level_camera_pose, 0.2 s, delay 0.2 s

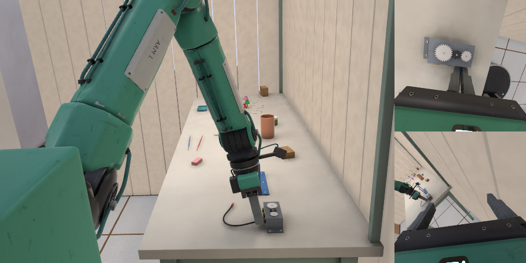R 227 228 116, 48 36 80, 75 31 -59, 110. L 111 489 743, 18 96 -22, -8 -21 -97, 5. Camera 1315, -3 32 95, 100 8 0
R557557279548536580575531441110 L528622436518596478492479403005

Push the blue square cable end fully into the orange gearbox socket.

L528622436519596478491479403025
